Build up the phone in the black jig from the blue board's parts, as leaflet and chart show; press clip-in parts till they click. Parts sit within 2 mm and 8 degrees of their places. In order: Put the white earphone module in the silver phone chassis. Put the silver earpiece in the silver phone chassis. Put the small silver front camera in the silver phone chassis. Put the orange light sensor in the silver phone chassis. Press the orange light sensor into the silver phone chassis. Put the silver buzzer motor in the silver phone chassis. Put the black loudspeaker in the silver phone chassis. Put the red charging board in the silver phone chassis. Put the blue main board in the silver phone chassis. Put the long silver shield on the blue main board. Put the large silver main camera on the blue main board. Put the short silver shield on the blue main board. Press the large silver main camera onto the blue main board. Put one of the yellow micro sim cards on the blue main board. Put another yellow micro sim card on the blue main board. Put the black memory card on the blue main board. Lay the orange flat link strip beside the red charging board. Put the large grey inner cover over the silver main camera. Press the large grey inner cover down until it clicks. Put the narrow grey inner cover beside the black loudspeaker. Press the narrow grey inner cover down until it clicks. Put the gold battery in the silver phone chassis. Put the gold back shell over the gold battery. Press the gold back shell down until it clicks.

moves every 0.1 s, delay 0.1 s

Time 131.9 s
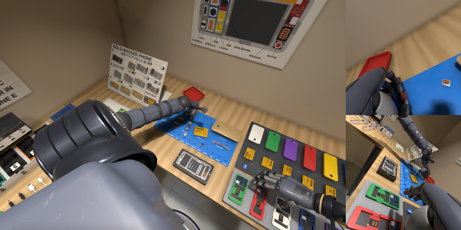C551 R591656282481597518430474566096t515488623i521606624m504606625r487607622l472604602e589617188 L532677393512599496457502410013t518474607i518434608m507456569r490460561l479460555e450612329 E551551

hold
hold
L500493500
L500484498
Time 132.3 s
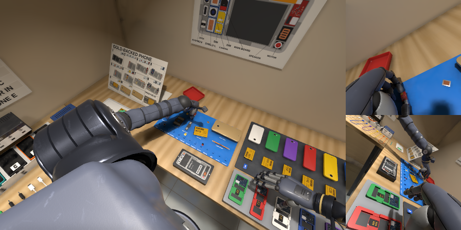C551 R591656282481597518430474566096t515488623i521606624m504606625r487607622l472604602e589617188 L532677393512599496457502410013t518474607i518434608m507456566r490459560l479459554e450612329 E551551

L500477491
L501476482
L503481468499501500500
L504488457e485502491
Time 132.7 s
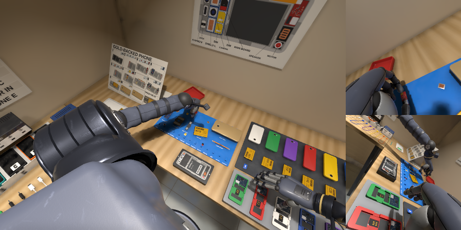C551 R591656282481597518430474566096t515488623i521606624m504606625r487607622l472604602e590617188 L533667388512599497457502410013t518474607i518434608m507456566r490459560l479459554e446611329 E551551

L504494449499501500500
L504498447
L505500446499501500500
L505501446
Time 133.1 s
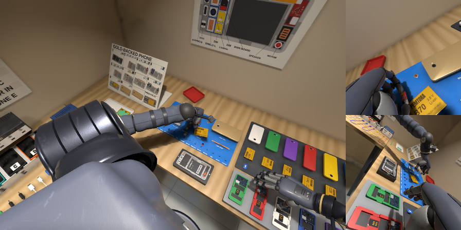C551 R591656282481597518430474566096t515488623i521606624m504606625r487607622l472604602e590617188 L535665366512599496456501410013t518474607i518434608m507456566r490459560l479459554e441613323 E551551

L505501446499501500500
L505501446
L505500447499501501500e501511478
L505500447e502511478
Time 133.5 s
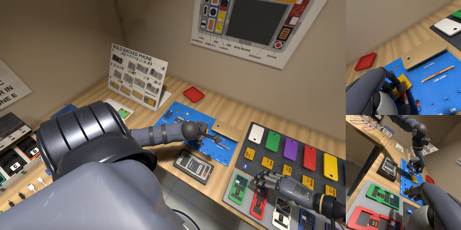C551 R591656282481597518430474566096t515488623i521606624m504606625r487607622l472604602e590617188 L537665343512599495455501411013t518474607i518434608m507456566r490459560l479459554e439619313 E551551

L504501449499501500500
L504502451498501500500
L504504457
L503508463
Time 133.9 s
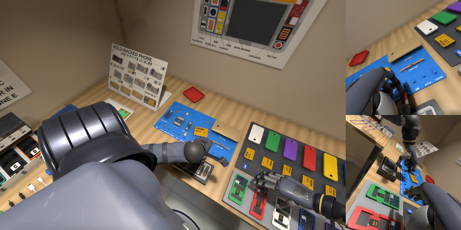C551 R591656282481597518430474566096t515488623i521606624m504606625r487607622l472604602e589617188 L539665321512599493454499411013t518474607i518434608m507456566r490459560l479459554e440624303 E551551

L502513474
L501517484499501500500
L501516492
L500512498e500500501
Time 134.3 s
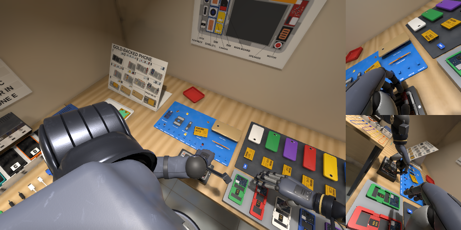C551 R591656282481597518430474566096t515488623i521606624m504606625r487607622l472604602e589617188 L540671311511599492453498412013t518474607i518434608m507456566r490459560l479459554e441626295 E551551

L500506500
hold
hold
hold
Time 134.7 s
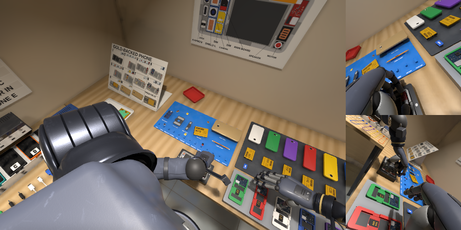C551 R591656282481597518430474566096t515488623i521606624m504606625r487607622l472604602e589617188 L540673311512599492453498412013t518474607i518434608m507456566r490459560l479459554e441626295 E551551

hold
hold
hold
L500501499500501500500
hold
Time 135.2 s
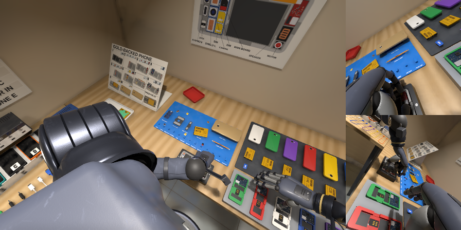C551 R591656282481597518430474566096t515488623i521606624m504606625r487607622l472604602e589617188 L540673311512599492453498412013t518474607i518434608m507456566r490459560l479459554e441626295 E551551

hold
hold
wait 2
L500500499
hold
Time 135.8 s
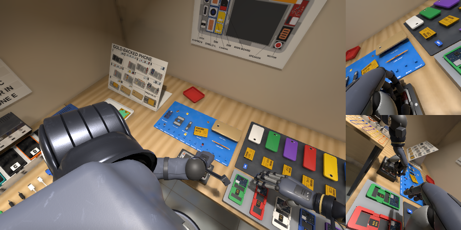C551 R591656282481597518430474566096t515488623i521606624m504606625r487607622l472604602e589617188 L540673311511599492452498412013t518474607i518434608m507456566r490459560l479459554e441626295 E551551

hold
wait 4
Lt500499499i500502499
Lt500499500i500501500
Lt500502500i500498500
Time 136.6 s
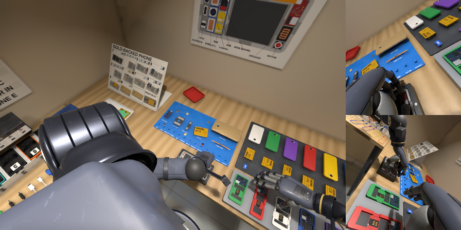C551 R591656282481597518430474566096t515488623i521606624m504606625r487607622l472604602e589617188 L540673311511599492452498412013t518474607i518434608m507456566r490459560l479459554e441626295 E551551

Lt500503500i500497500
Lt500503500
Lt500501500i500498500
L500499500i500498500
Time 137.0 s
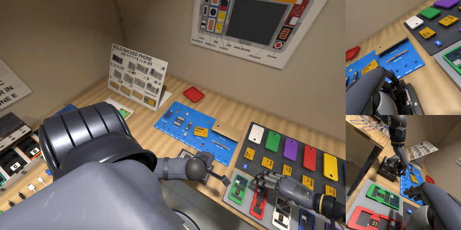C551 R591656282481597518430474566096t515488623i521606624m504606625r487607622l472604602e589617188 L540673311511599492452498412017t518477607i518432608m507456566r490459560l479459554e441626295 E551551

L500498500
L500495500m500500502r500500502l500501501
L500492500501501500500t499500500i499499500m500500505r500501503
L500492500i499500500m500500506r500502503l500500503
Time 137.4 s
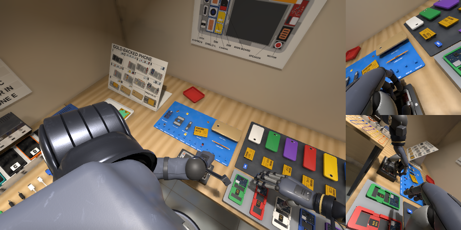C551 R591656282481597518430474566096t515488623i521606624m504606625r487607622l472604602e589617188 L540672311511599492452498412018t518477607i518430608m507457567r490459561l478460554e441626295 E551551

L500496500500500500500m500500505r500501503l500500503
Lt500499500
Lm499500502r500500502l500500502
Lr500500502
L499496501t500501500i500499500l500500501
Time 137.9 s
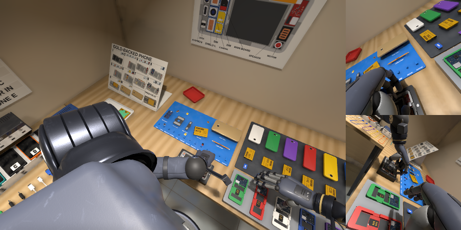C551 R591656282481597518430474566096t515488623i521606624m504606625r487607622l472604602e589617188 L540670311511599492452499412017t517476607i517430608m506457573r490460564l478460558e441626295 E551551

L498490503500501500500l501501501
L495488509500505501500
L492489517501512501500
L488492525502517501500
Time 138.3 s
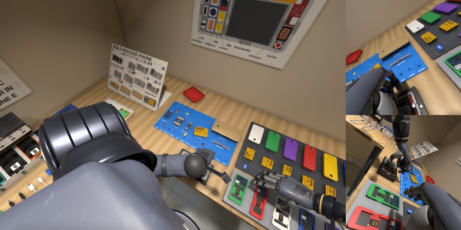C551 R591656282481597518430474566096t515488623i521606624m504606625r487607622l472604602e589617188 L539667312511599492449498414018t517477607i517429608m506457574r490460566l479461559e440625298 E551551

L484496531501519501500
L481498535501519501500e475461547
L480498538501518501500e477455547
L479499539502518501500
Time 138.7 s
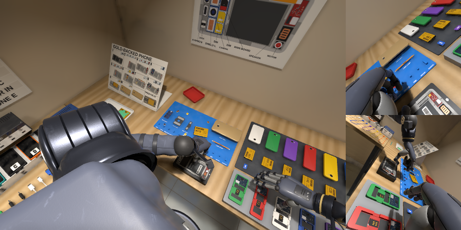C551 R591656282481597518430474566096t515488623i521606624m504606625r487607622l472604602e590617188 L532665325507599492428499430019t517477607i517429608m506457574r490460566l479461559e430613315 E551551

L479500539502519501500
L479500539502519501500
L479500540501518500500
L480500538501517500500
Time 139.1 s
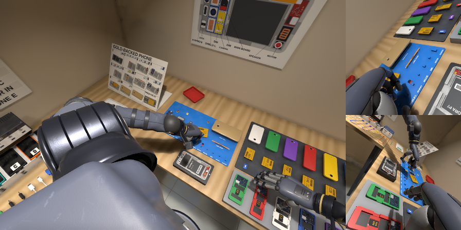C551 R591656282481597518430474566096t515488623i521606624m504606625r487607622l472604602e590617188 L523665341503600494412499453019t517477607i517429608m506457574r490460566l479461559e424592332 E551551

L481499535502516500500
L482499532502516500500
L483500530501514500500
L485500529501513500500
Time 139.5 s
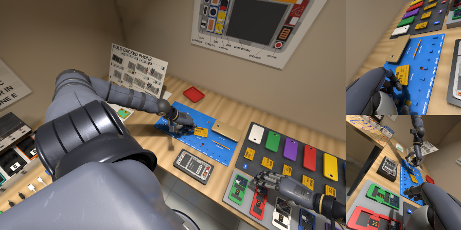C551 R591656282481597518430474566096t515488623i521606624m504606625r487607622l472604602e589617188 L515665357501600496403500476019t517477607i517429608m506457574r490460566l479461559e424575342 E551551

L485500528501513500500
L484500531502515500500e500509497
L482500533502517500500
L480500534501518499500
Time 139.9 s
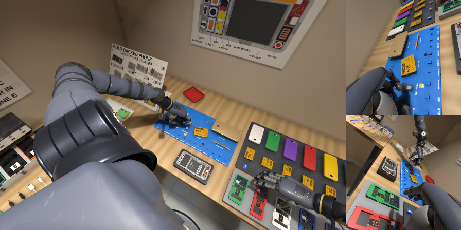C551 R591656282481597518430474566096t515488623i521606624m504606625r487607622l472604602e589617188 L508665370500600498400500496019t517477607i517429608m506457574r490460566l479461559e425573343 E551551

L481499535502519499500
L483501533502519499500
L485502530502519499500
L487503525502519499500
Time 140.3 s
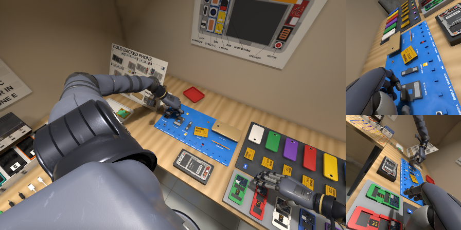C551 R591656282481597518430474566096t515488623i521606624m504606625r487607622l472604602e590617188 L500665385501600500403501523019t517477607i517429608m506457574r490460566l479461559e429581343 E551551

L488504520502518500500
L492507513502513500500
L495510508501507500500
L497507504
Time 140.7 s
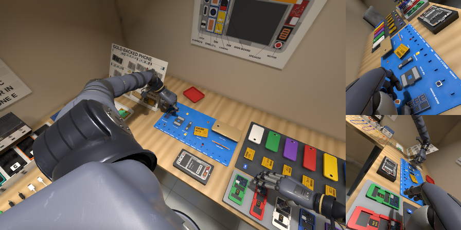C551 R591656282481597518430474566096t515488623i521606624m504606625r487607622l472604602e589617188 L495667394503600502411502546019t517477607i517429608m506457574r490460566l479461559e439588344 E551551

L499502501500501501500
hold
hold
L499510499
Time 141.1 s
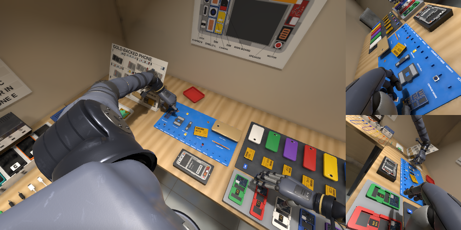C551 R591656282481597518430474566096t515488623i521606624m504606625r487607622l472604602e590617188 L494669395503600502412502548019t517477607i517429608m506457574r490460566l479461559e442589345 E551551

L499520498
L500521498
L499517500501500500500
L499511500
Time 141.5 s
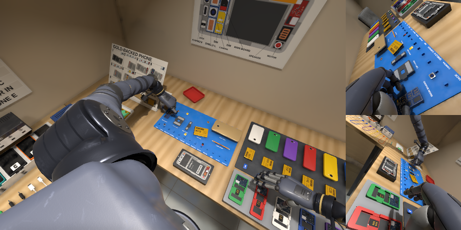C551 R591656282481597518430474566096t515488623i521606624m504606625r487607622l472604602e590617188 L494675394503600502412502548019t517477607i517429608m506457574r490460566l479461559e445593344 E551551

L500505499
hold
L500500500
hold
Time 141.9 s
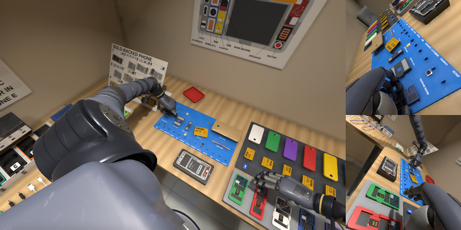C551 R591656282481597518430474566096t515488623i521606624m504606625r487607622l472604602e590617188 L494678394503600503412501548019t517477607i517429608m506457574r490460566l479461559e447594344 E551551

Lt501495500i501505500
L500500500
Li500505500
Lt500502499i500501499
Lt499499498i500503498m500500499r500499499
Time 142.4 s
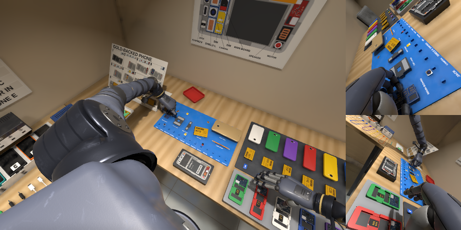C551 R591656282481597518430474566096t515488623i521606624m504606625r487607622l472604602e589617188 L494678394503600503412501548014t518474607i517433608m506457574r490460566l479461559e447594344 E551551

Lt500498498i501504498m501500497r500499498l500500498
L500499500t500497499r500500497
L500497500t500497499i501505499m500500497r500500497l500500497
L500494500m500500497r500500497
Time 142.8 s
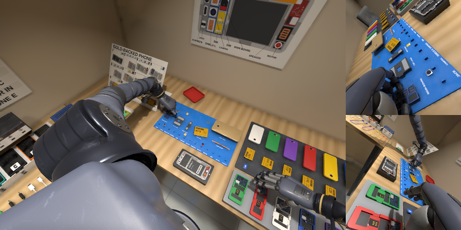C551 R591656282481597518430474566096t515488623i521606624m504606625r487607622l472604602e589617188 L494678394503600503412501548013t517474606i518433607m507457571r490460563l479461557e447594344 E551551

L500491499m500500497l500500498
L500491499i500504498r500499498l500499498
hold
hold
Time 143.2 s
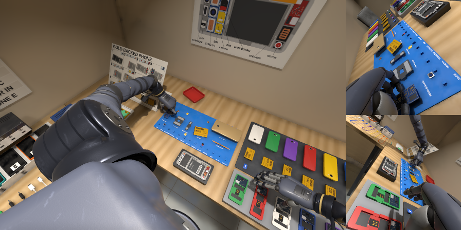C551 R591656282481597518430474566096t515488623i521606624m504606625r487607622l472604602e590617188 L494675394503600503412501548013t517473606i517433608m506457568r490459561l479460555e444593344 E551551

hold
L501492500
L501484497
L503479488
